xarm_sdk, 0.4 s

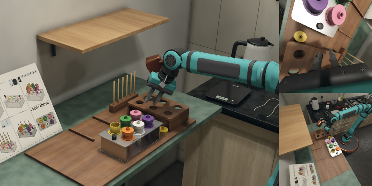R 576 203 1017, 34 24 -91, 50 77 39, 24. Camera -778 1282 1885, 72 -54 -43, -58 -81 4
arm.set_servo_cartesian([575.6, 202.7, 1017.0, 156.6, 7.9, 143.4])
arm.set_gripper_position(189)

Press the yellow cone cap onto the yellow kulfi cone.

arm.set_servo_cartesian([519.7, 213.2, 987.4, 170.2, -0.8, 122.4])
arm.set_gripper_position(200)
